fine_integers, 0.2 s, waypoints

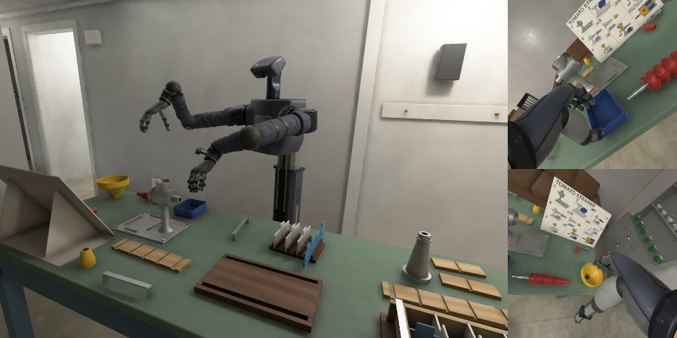R 537 -306 342, 0 0 -100, 100 0 0, 96, tips 15 -12 123, 21 106 124, 4 106 125, -13 107 122, -28 104 102. L 476 -46 96, 19 10 -98, -93 -30 -21, 50, tips 15 -14 124, 21 -80 125, 4 -80 125, -12 -81 122, -28 -82 109. Base. Camera 1055 938 487, -66 -70 -25, -73 68 3
53655,-30557,34247,-22213,-22215,7,9600,1492,-1201,12307,2112,10563,12425,394,10631,12533,-1256,10666,12163,-2816,10434,10224,47564,-4612,9553,-23838,17314,-1354,5021,1494,-1446,12398,2097,-7968,12505,412,-7966,12488,-1241,-8063,12162,-2769,-8204,10949,0,0,0

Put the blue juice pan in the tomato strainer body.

53634,-30485,34237,-22211,-22216,4,9600,1492,-1200,12307,2113,10562,12425,393,10631,12533,-1256,10666,12164,-2816,10434,10224,47548,-5251,8577,-24033,17144,-1482,5106,1499,-1355,12400,2093,-8002,12480,411,-7980,12479,-1244,-8045,12160,-2767,-8199,10948,1,0,0
